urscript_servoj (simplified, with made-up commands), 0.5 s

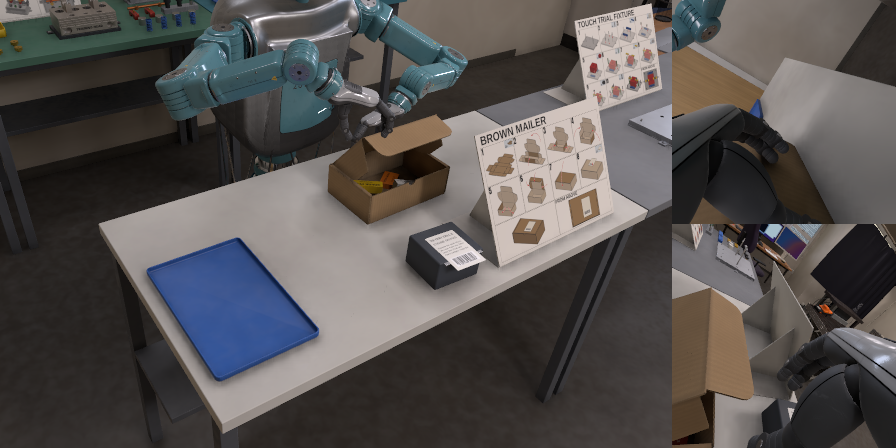R joints 103 55 -67 94 106 -65 -9, 571 -204 254, 7 22 -97, 63 74 22, 61, tips 15 9 124, 21 84 125, 4 85 125. L joints 72 34 -69 117 83 -52 -34, 420 -20 65, 18 -28 -94, 22 95 -24, 73, tips 15 -3 124, 21 -91 125, 4 -91 125. Torso joints 219. Base. Camera 1386 -1089 905, -57 56 -60, 67 74 6
right: servoj([1.7911, 0.9678, -1.1756, 1.6429, 1.8416, -1.1366, -0.1652])
right: rq_move(94)
right: set_thumb([0.015, 0.009, 0.124])
right: set_index([0.021, 0.084, 0.125])
right: set_middle([0.004, 0.085, 0.125])
left: servoj([1.2626, 0.6016, -1.2101, 2.0384, 1.4524, -0.9101, -0.5972])
left: rq_move(61)
left: set_thumb([0.015, -0.003, 0.124])
left: set_index([0.021, -0.091, 0.125])
left: set_middle([0.004, -0.091, 0.125])
set_torso([0.219])
set_base([0.000, 0.000, 0.0000])

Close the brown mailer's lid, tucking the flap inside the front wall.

right: servoj([1.9089, 0.9262, -1.2990, 1.8904, 1.4698, -1.0930, 0.5731])
right: rq_move(93)
right: set_thumb([0.015, 0.009, 0.125])
left: servoj([1.2635, 0.6015, -1.2100, 2.0395, 1.4514, -0.9106, -0.5954])
left: rq_move(62)
left: set_middle([0.003, -0.090, 0.125])
set_base([0.000, 0.000, -0.0004])
